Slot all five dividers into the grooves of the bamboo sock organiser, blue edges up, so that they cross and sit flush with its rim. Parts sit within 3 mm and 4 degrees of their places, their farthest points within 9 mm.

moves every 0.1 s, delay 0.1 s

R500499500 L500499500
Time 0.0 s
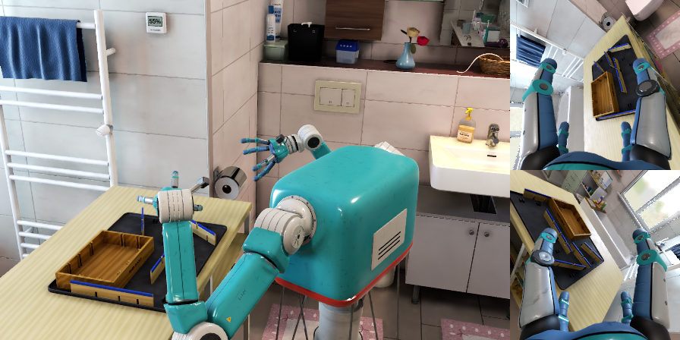C523 R499671678407530479477498597126t500427623i572500623m500572623r428500623e594710705 L451654557482541589597521510126t500573623i573500623m500427623r427500623e474696479

R501496500 L500497500
R501491499e501491500 L501491499e496497506
R501483499e503483500 L501483499e494491510
R500477500e502477500 L501477499e494484510
R500473500e500474502 L501473500e493479507
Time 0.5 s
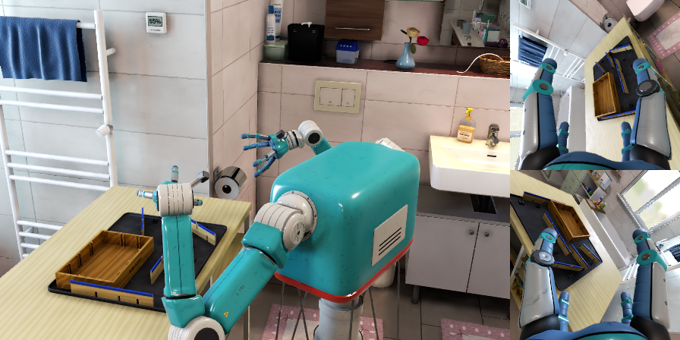C523 R499666678407530479477498597126t500427623i572500623m500572623r428500623e594706705 L451649557482541589597521510126t500573623i573500623m500427623r427500623e472694482

R500472500e499474502 L501472500e493477506
R501476500e501476501 L500475500e496479505
R501479500e503479499 L500479499e499482504
R501478499e502479499 L501479499e499482504
R500477499e501478500 L501477500e498481504
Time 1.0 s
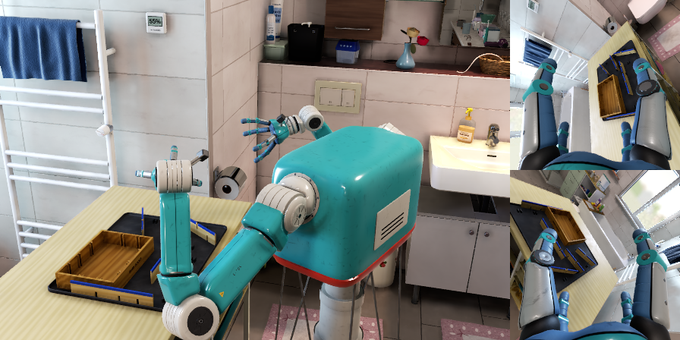C523 R499653678407530479477498597126t500427623i572500623m500572623r428500623e594693706 L451637557482541589597521510126t500573623i573500623m500427623r427500623e469682484

R500477500e501478500 L500477500e498480504
R500478500e502478500 L500478500e498481504
R501480499e503479499 L500480500e499483505
R501485499e505482497 L501484500e502488506
R500491500e504490498 L501491500e502494505
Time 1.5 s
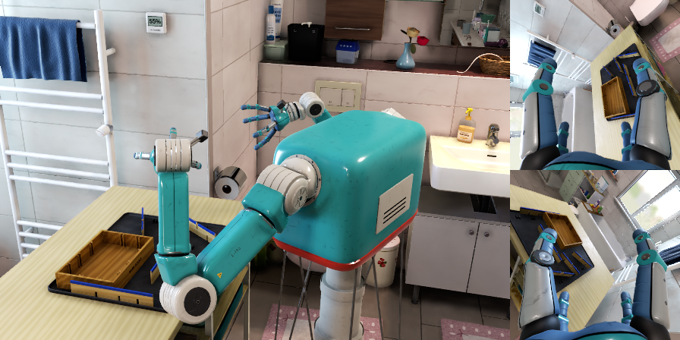C523 R499642678407530479477498597126t500427623i572500623m500572623r428500623e595681706 L451625557482541589597521510126t500573623i573500623m500427623r427500623e468672487

Le500500503
hold
hold
hold
L501498499
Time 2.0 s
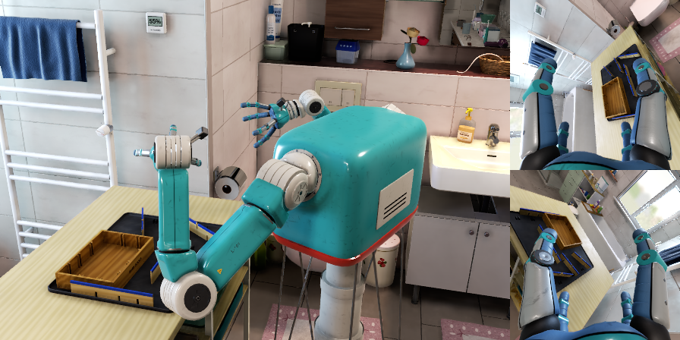C523 R499641678407530479477498597126t500427623i572500623m500572623r428500623e596678705 L451624557482541589597521510126t500573623i573500623m500427623r427500623e468671488

B501500495
B503500483
B505500466
R502499500 L500499501 B507499451
B509498439
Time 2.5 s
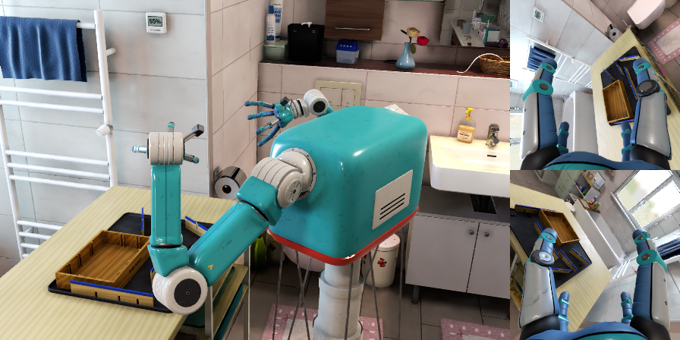C523 R505641684406530487485498599126t500427623i572500623m500572623r428500623e603678703 L447624567489541590598521502126t500573623i573500623m500427623r427500623e459671497

B510497432
R500499501 L500499501 B511496429
B511494431
B511493438
B509491448
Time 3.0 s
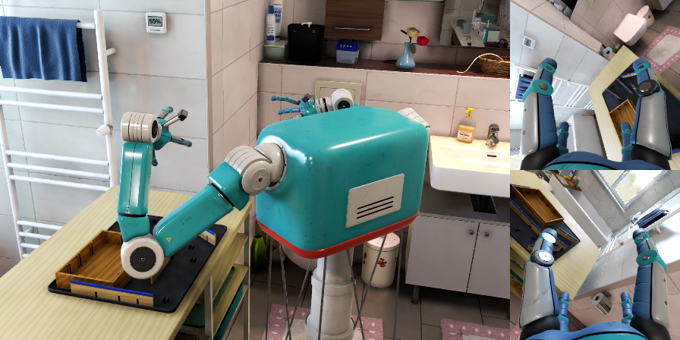C523 R528641700405530512512498599126t500427623i572500623m500572623r428500623e628678692 L441624603514541590595521476126t500573623i573500623m500427623r427500623e433671532

B507489461
B506488472
R500499499 L500498499 B504487484
R498499500 L500499499
hold
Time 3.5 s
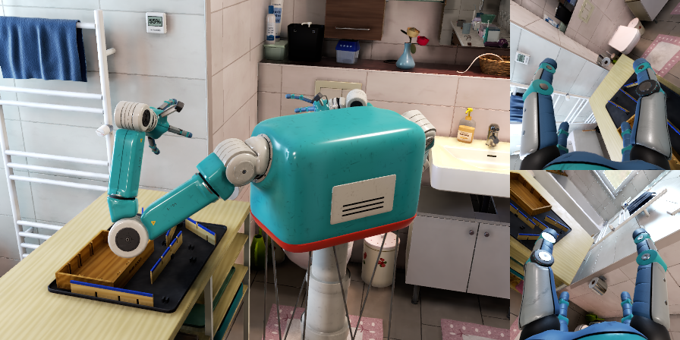C523 R536642705407530521521498598126t500427623i572500623m500572623r428500623e635678687 L441624616522542588592521467126t500573623i573500623m500427623r427500623e426670546

hold
R501499500
hold
hold
hold
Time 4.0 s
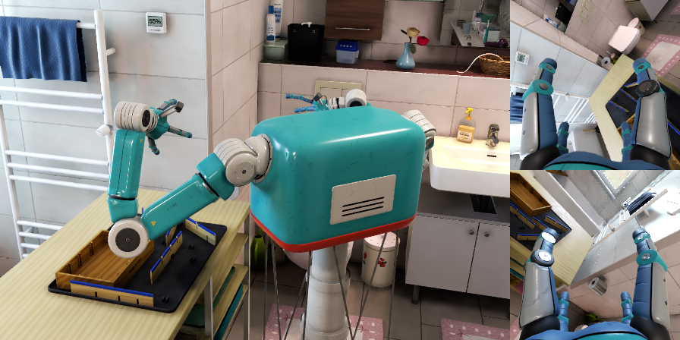C523 R536641704407530521521498598126t500427623i572500623m500572623r428500623e635678687 L441625616522541588592521467126t500573623i573500623m500427623r427500623e426671546

L500498499
hold
hold
L500500499t500492500i492500500m500508500r508500500 B500500500
L500501500499500501500t500488500i488500500m500512500r512500500
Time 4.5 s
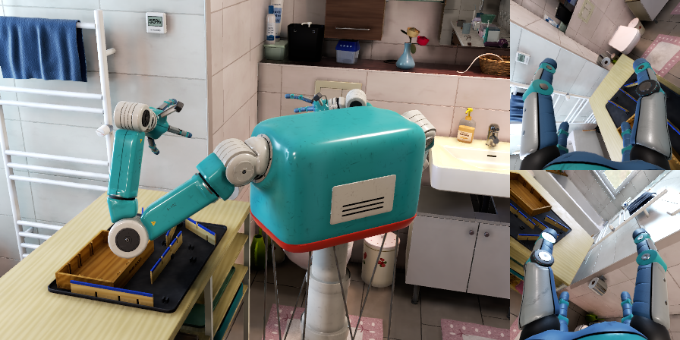C523 R536641704407530521521498598126t500427623i572500623m500572623r428500623e635678687 L441624616522541588592521467126t500573623i573500623m500427623r427500623e426670546

L500504501497501502500t500489500i489500500m500511500r511500500
L500507501495501503500t500491499i489500499m500511499r511500499
L500514502492501505500t500494500i489500500m500511500r511500500
L500520503490502507500t500495500i489500500m500511500r511500500
L499526505487503508500t500495500i488500500m500512500r512500500e499489483
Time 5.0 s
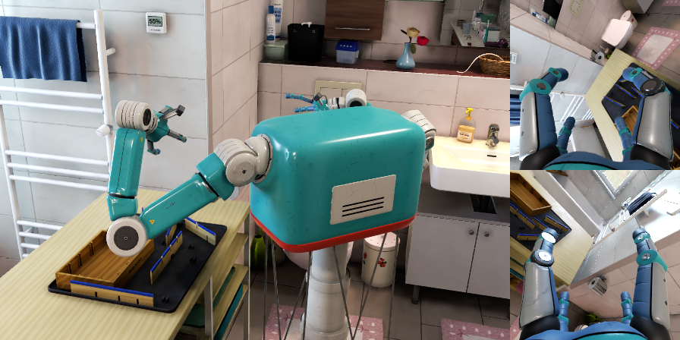C523 R536641704407530521521498598126t500427623i572500623m500572623r428500623e635678687 L440631617520553583590524463096t500556623i553500623m500447623r447500623e426669545

L498530506485504509500t500494500i488500500m500512500r512500500e498484478
L499534506484504510500t500492500i488500500m500512500r512500500
L499537507484505510500t500491500i488500500m500512500r512500500
L498538507483505510500t500491500i488500500m500512500r512500500
L497537507483505509500t500492500i488500500m500512500r512500500
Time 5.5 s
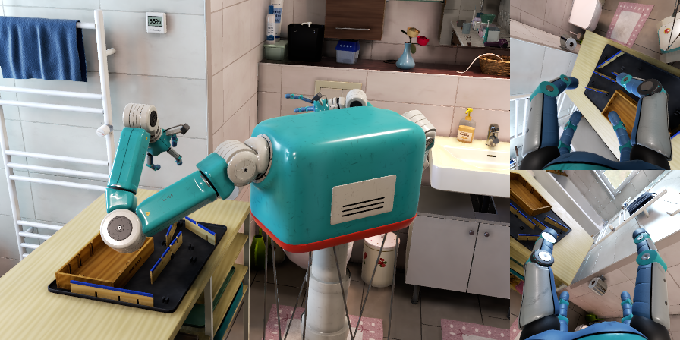C523 R536641704407530521521498598126t500427623i572500623m500572623r428500623e635678687 L439651620515578561582525448067t500545623i536500623m500464623r464500623e424662538

L498537507483506509500t500488500i488500500m500512500r512500500e490474495
L498538508483506509500t500488500i489500500m500511500r511500500e488468496
L498538508483506508500t500488500i494500500m500506500r506500500
L498537508484506507500t500487500i496500500m500504500r504500500
L498538507483506507500t500496499i494500498m500506498r506500498
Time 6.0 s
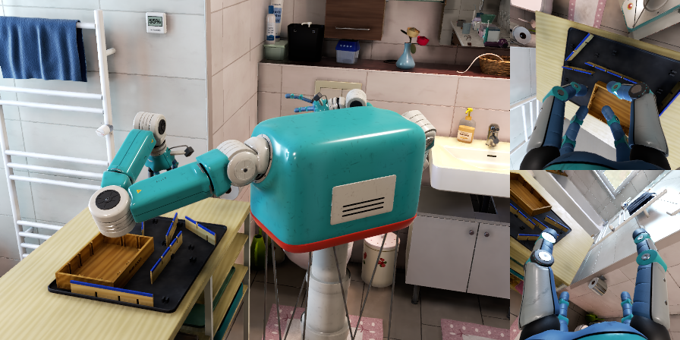C523 R536641704407530521521498598126t500427623i572500623m500572623r428500623e635678687 L438672624508594532572517432038t500528623i523500623m500477623r477500623e418649541

L498539506483507507500t500490495i482500492m500518492r518500492
L498539507483507506500t500498499i497500499m500503499r503500499
L499539507482507506500t500490498i490500496m500510496r510500496
L500539507482507505500t500502503i509500504m500491504r491500504e498513538
L499539506482507505500t500500501i501500501m500499501r499500501e499508536
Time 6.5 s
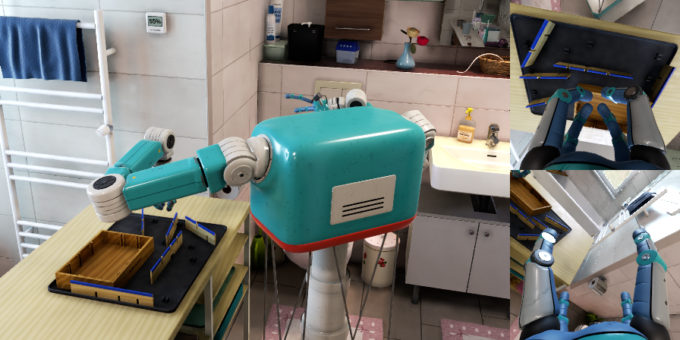C523 R536641704407530521522498598126t500427623i572500623m500572623r428500623e635678687 L436691627501600503562502422018t500519621i513500620m500487620r487500620e415649555

L499538505483506504500t500503502i509500503m500491503r491500503e500504535
L499538504485506503500e501503532
L499536503487505503500e503506527
L500532502490504502500e504506523
L500526501494502501500e504507515
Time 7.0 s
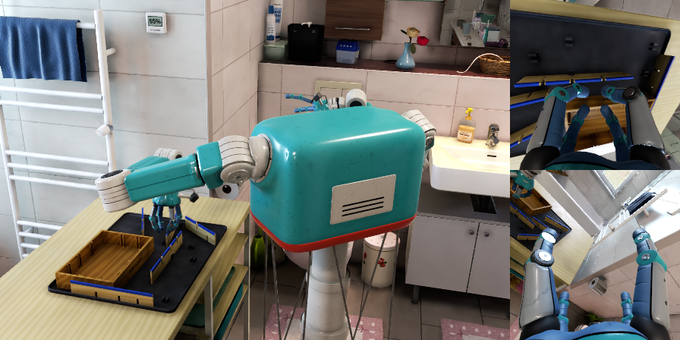C523 R536641704407530521522498598126t500427623i572500623m500572623r428500623e635678687 L435713630493596473553481418029t500522623i521500623m500479623r479500623e415653575

L500520500496501501500
L500514499
L500508499
L501503499
hold
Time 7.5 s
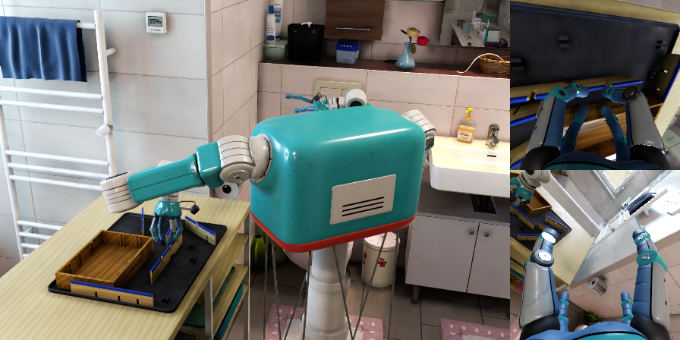C523 R536641704407530521521498598126t500427623i572500623m500572623r428500623e635678687 L435720630492595470553478418030t500522623i521500623m500479623r479500623e416656578

L500499500
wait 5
L500498499
L500497498
hold
L501499499
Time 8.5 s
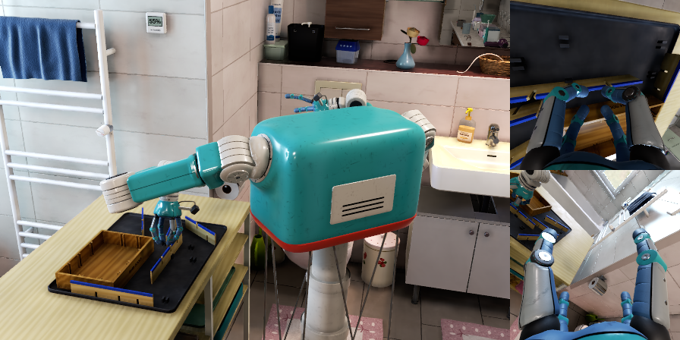C523 R536641704407530521521498598126t500427623i572500623m500572623r428500623e635678687 L435720629492595470553478418030t500522623i521500623m500479623r479500623e416656577

L501499500
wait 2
L501500501
L502505502500501500500
L502511502t500495500i497500500m500503500r503500500
L501517500i496500500m500504500r504500500
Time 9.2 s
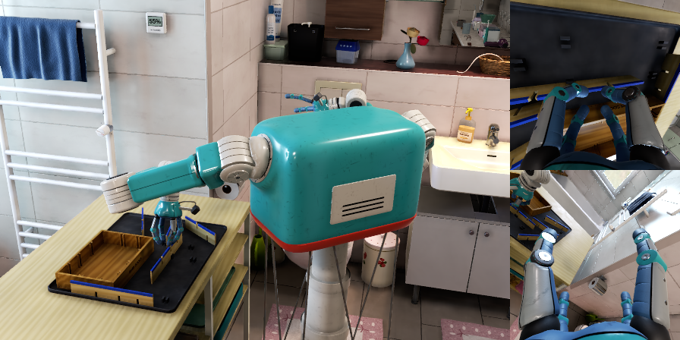C523 R536641704407530521521498598126t500427623i572500623m500572623r428500623e635678687 L436721630492595470552478417029t500521623i521500623m500479623r479500623e417657578

L501521499t500495500i496500500m500504500r504500500
L500517499t500495500i496500500m500504500r504500500
L500510499t500495500i496500500m500504500r504500500
Lt500495500i496500500m500504500r504500500
Lt500495500i495500500m500505500r505500500
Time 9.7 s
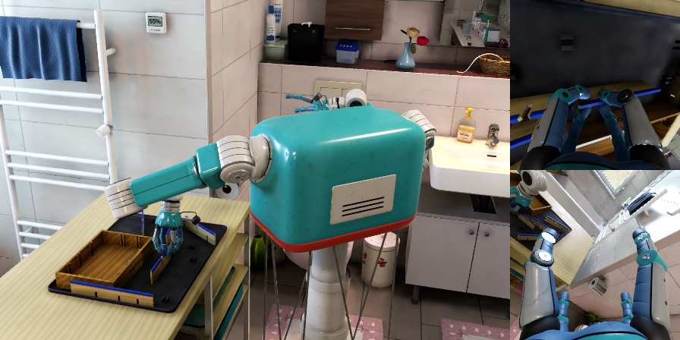C523 R536641704407530521521498598126t500427623i572500623m500572623r428500623e635678687 L436730631492595470552478418017t500514623i517500623m500483623r483500623e418661579

Lt500495500i495500500m500505500r505500500
Lt500495500i495500500m500505500r505500500
Lt500500499i495500500m500503500r501500500
Lt500500499i495500500m500500499
Lt500497498i498500499m500503498r503500498
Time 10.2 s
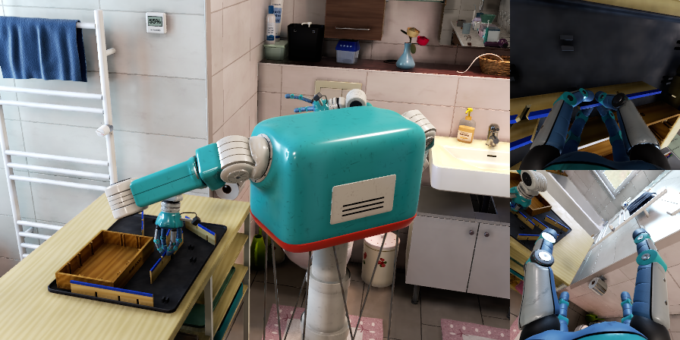C523 R536641704407530521521498598126t500427623i572500623m500572623r428500623e635678687 L436730631492595470552478417009t500510624i510500624m500488624r487500624e418661579

L500496500t500487494i486500491m500516491r517500491
L500490500t500479487i475500480m500528481r529500480
L501478500t500475481i468500472m500534472r534500472
L501467500500500499500t500476482i470500474m500532474r533500473
L501460500500499499500
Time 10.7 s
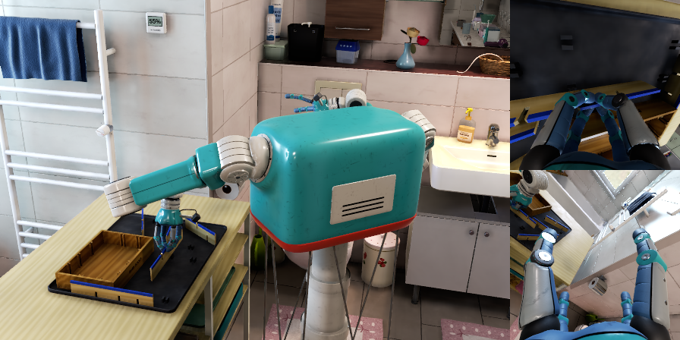C523 R536641704407530521521498598126t500427623i572500623m500572623r428500623e635678687 L436724631492595470552478417003t500507622i508500622m500490622r490500622e417657579

L500460500500497500500
L500470499500491500500e494480502
L499482499500485500500e495484500
L498492499500482501500
L497497499500481501500
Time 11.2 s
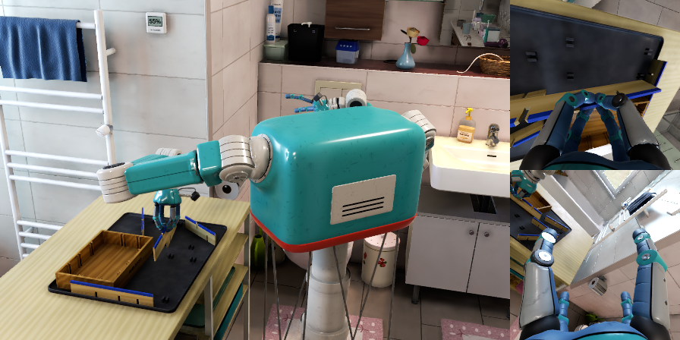C523 R536641704407530521521498598126t500427623i572500623m500572623r428500623e635678687 L436709630497595469564478427003t500507622i508500622m500490622r490500622e414648578

L497499499500480500500
L496499498500480500500
L495499497501480501500
L493499497501480501500
L492499497500481501500
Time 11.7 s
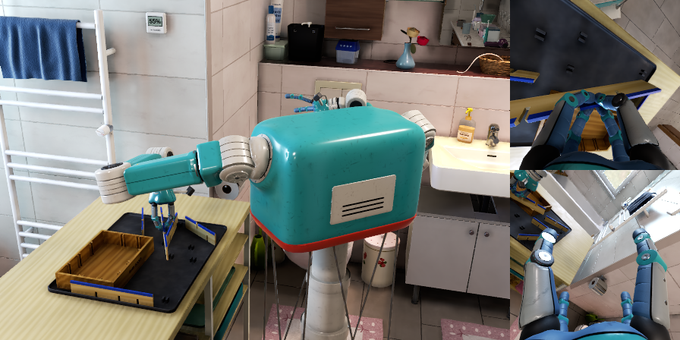C523 R536641704407530521521498598126t500427623i572500623m500572623r428500623e635678687 L434709630507595470587479455003t500507622i508500622m500490622r490500622e413648574

L492498497500481501500
L491498496500480501500
L490499495501480500500
L490499496501481500500
L489498496500481501500
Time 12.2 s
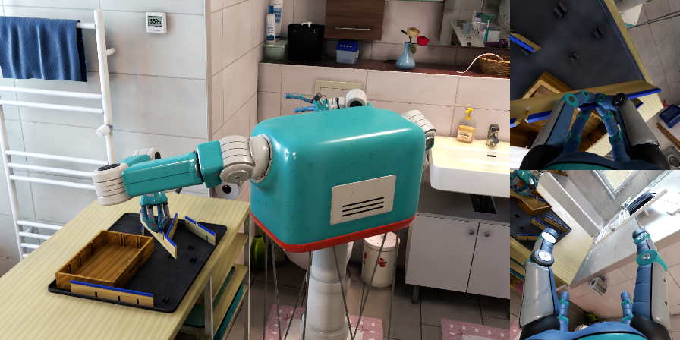C523 R536641704407530521521498598126t500427623i572500623m500572623r428500623e635678687 L429709628517595475597480489003t500507622i508500622m500490622r490500622e413646569

L490498496500480501500
L490499495500480501500
L489499495501480501500
L489498496501481501500
L489498495500481501500e501501488
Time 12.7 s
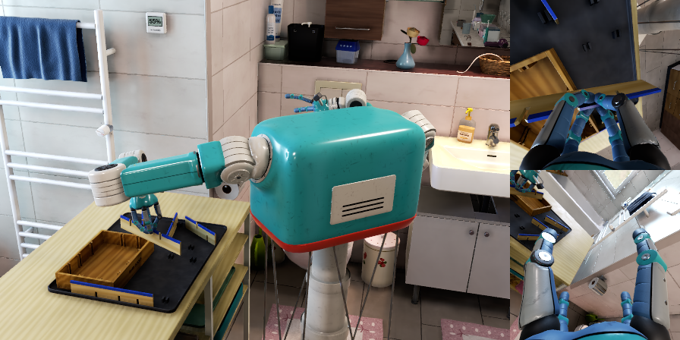C523 R536641704407530521521498598126t500427623i572500623m500572623r428500623e635678687 L424709626523596482596481521003t500507622i508500622m500490622r490500622e413645564

L490498496500480500500
L490499495500480500500
L489499495501481501500
L489499495501481501500
L490498496500480501500
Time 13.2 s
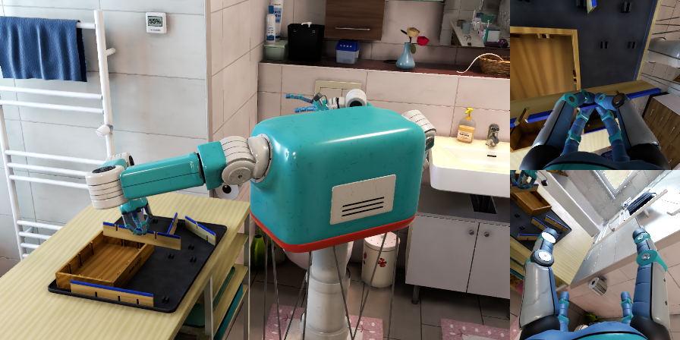C523 R536641704407530521521498598126t500427623i572500623m500572623r428500623e635678687 L418709624527596492580482557003t500507622i508500622m500490622r490500622e413643556

L490498496500480501500
L490499496500480501500
L489498495501481501500
L490498495501481500500
L490498495501481500500
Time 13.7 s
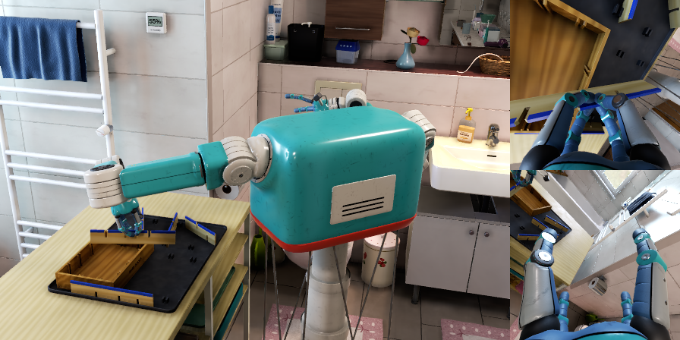C523 R536641704407530521521498598126t500427623i572500623m500572623r428500623e635678687 L412709622527596503554483582003t500507622i508500622m500490622r490500622e414639551

L490499496500480501500
L490499496500480501500
L491498496500481501500
L491498495501481501500
L492498496501480501500
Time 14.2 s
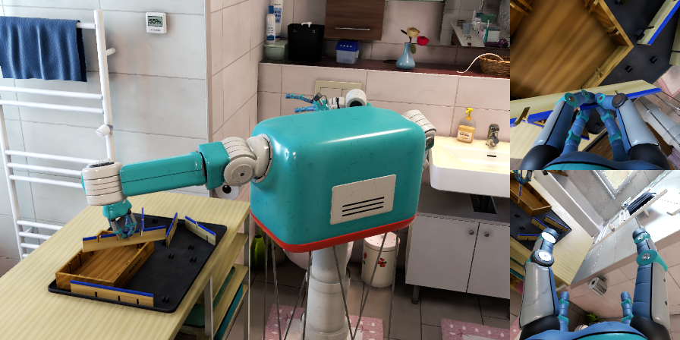C523 R536641704407530521521498598126t500427623i572500623m500572623r428500623e635678687 L407709620523597512521483596003t500507622i508500622m500490622r490500622e414635546

L493499496500480500500
L494499497500481500500
L494499498501481501500
L495498498501480501500
L497499498500480501500
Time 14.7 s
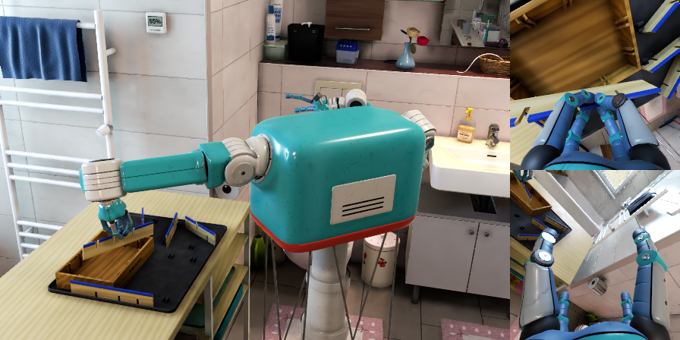C523 R536641704407530521521498598126t500427623i572500623m500572623r428500623e635678687 L403709619517597519489483598003t500507622i508500622m500490622r490500622e415632544

L498501498500481501500t500477483i470500473m499532473
L499502498501481500500m499532473
L500503499501483500500m499532473
L500504499500488501500m499532473
L500503499500493500500m499532473
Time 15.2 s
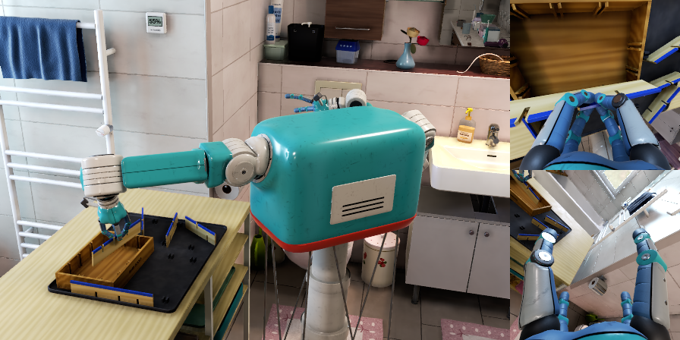C523 R536641704407530521521498598126t500427623i572500623m500572623r428500623e635678687 L402710619509597524456482588003t500507622i508500622m500490622r490500622e416629541

L500502499500496500500m499532473
Lm499532473
L501500500m499532474
hold
Lt499477484m499532474
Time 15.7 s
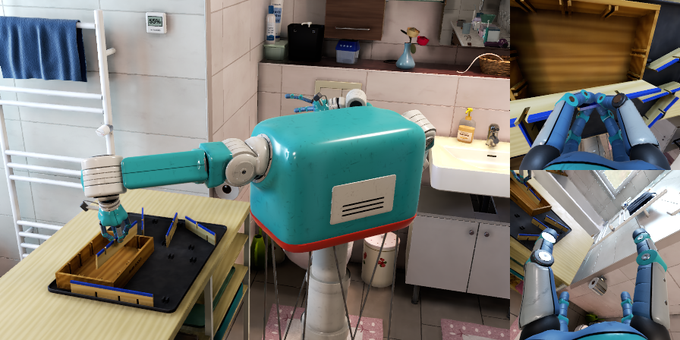C523 R536641704407530521521498598126t500427623i572500623m500572623r428500623e635678687 L402712619506597525449482584003t500507622i508500622m500490622r490500622e416629541

Lm499532474
Lm499532474
Lm499532474
Lt499477483m499532474
L500502500501500498500t499477483m499532474
L499505501502501496500t499477483m499532474
L500506501501501497500t499477483m499532474
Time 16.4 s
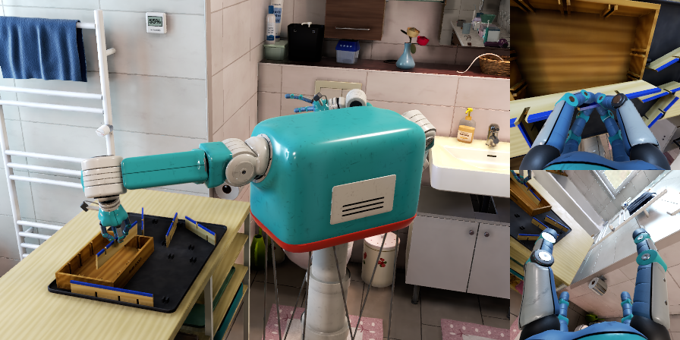C523 R536641704407530521521498598126t500427623i572500623m500572623r428500623e635678687 L402713619508596525449482584003t500507623i508500622m500490622r490500622e416631542

L500505500500500499500t499477483m499532474
L501505499t499477483m499532474
L500506500t499477483m499532474
L500505501t499477483m498532474
L501502503501500500500t499477483m498532474
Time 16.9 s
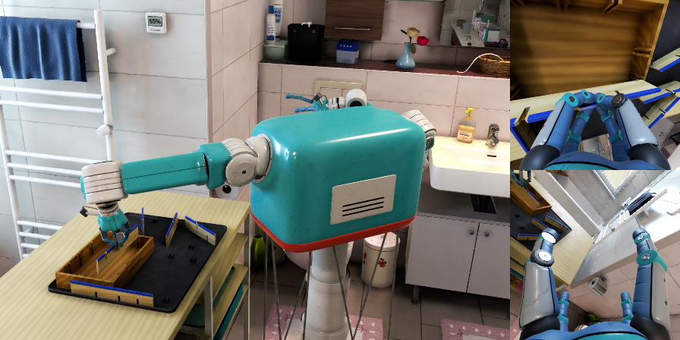C523 R536641704407530521521498598126t500427623i572500623m500572623r428500623e635678687 L402716619510596526449483584003t500507623i508500622m500490622r490500622e416634542

L501502502502500499500t499477483i469500473m498532474
L500503499503500499500t499477483m498532474
L500504497504500499500t499477483m498532473
L499504497504500499500t499477483m498532473
L500504497t499477483m498532474
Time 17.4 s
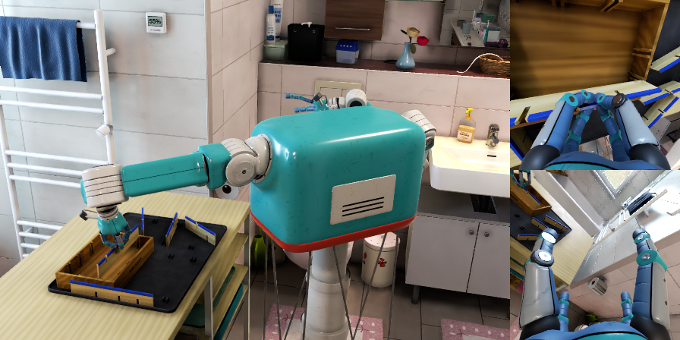C523 R536641704407530521521498598126t500427623i572500623m500572623r428500623e635678687 L402718619512594531449479583003t500507623i508500622m500490622r490500622e416635541

L500504498501500500500t499477483m498532474
Lt499477483m498532474
Lt499477483m498532474
L499502498t499477483m498532474
Lt499477483m498532474
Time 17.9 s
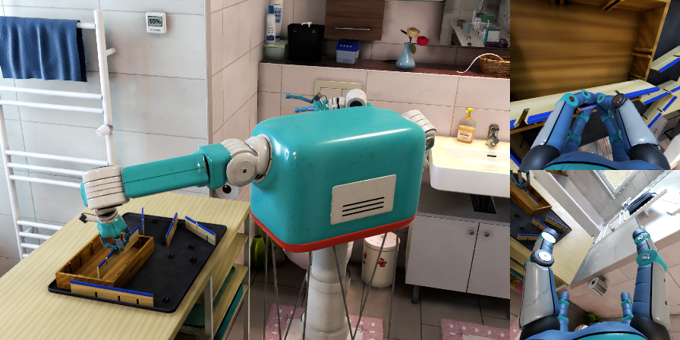C523 R536641704407530521521498598126t500427623i572500623m500572623r428500623e635678687 L402719619512594533449478583003t500507623i508500622m500490622r490500622e416636540

L500501498t499477483m498532474
Lt499477483m498532474
Lt499477483m498532474
L499503498t499477483m498532473
L499505499501500500500t499477483m498532473
L499508498t499477483m498532474
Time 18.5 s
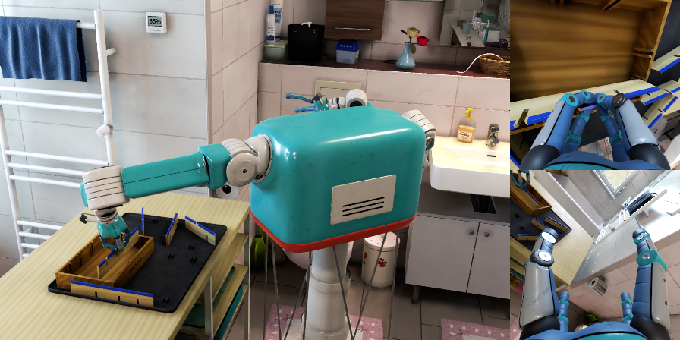C523 R536641704407530521521498598126t500427623i572500623m500572623r428500623e635678687 L402720619512594533449478583003t500507623i508500622m500490622r490500623e416637540

L500510498t499477483m498532473
L500512498t499477483m498532473
L500512498t499477483m498532473
L500512498t499477483m498532474
L500512498t499477483m498532474
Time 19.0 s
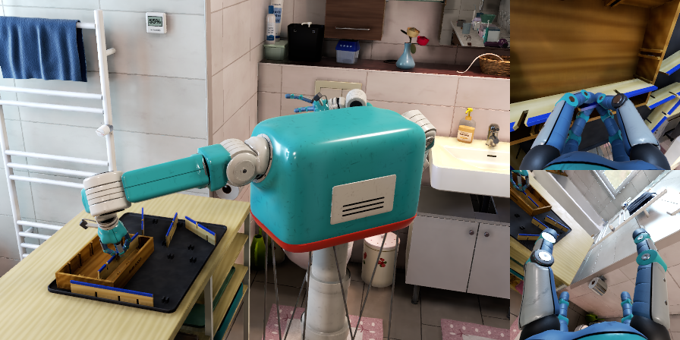C523 R536641704407530521521498598126t500427623i572500623m500572623r428500623e635678687 L402725619512593533449477583003t500507623i508500622m500490622r490500623e417641541

L500511498t499477483m498532474
L500510498t499477483m498532474
L500510498t499477483m498532474
L500511498t499477483m498532474
L500511498t499477483m498532474
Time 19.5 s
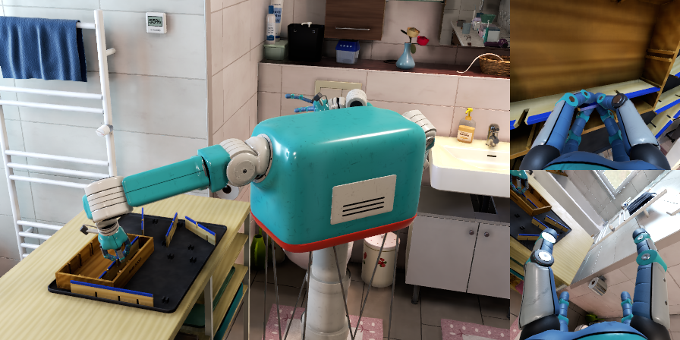C523 R536641704407530521521498598126t500427623i572500623m500572623r428500623e635678687 L402729619512593534449476583003t500507623i508500622m500490622r490500622e417644541

Lt500481487i476500482m500526481r526500481
L500508498t500493496i491500495m500510495r510500495
L500505498t500501500i501500500m500499500r499500500
L500504498t500502500i502500500m500498500r498500500
Lt500503500i503500500m500497500r497500500
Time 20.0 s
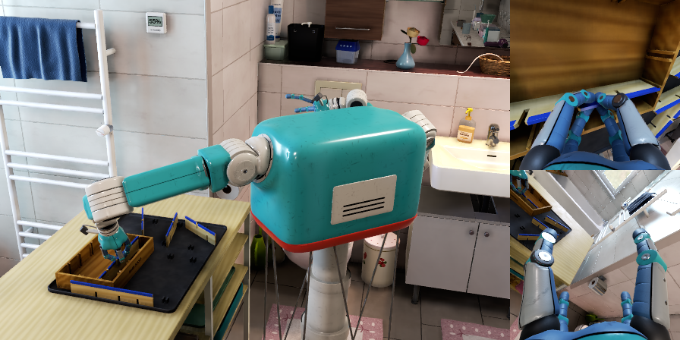C523 R536641704407530521521498598126t500427623i572500623m500572623r428500623e635678687 L402729619512593534449477583006t500509623i509500622m500489623r489500623e417644541

Lt500503500i504500500m500496500r497500500
Lt500506500i506500501m500495500r496500500
Li506500501m500495501r496500500
Lt500505500i505500501r496500500
Lm500499500r498500500
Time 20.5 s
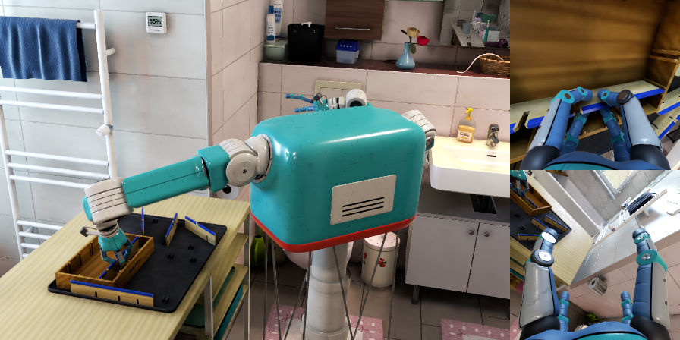C523 R536641704407530521521498598126t500427623i572500623m500572623r428500623e635678687 L402730619512593533449477583019t500515623i515500623m500483623r484500623e417644541

L500498500i501500500
L500495500
L500490500t500504500i504500500m500496500r496500500
L501478500i505500500
L501468501i504500500
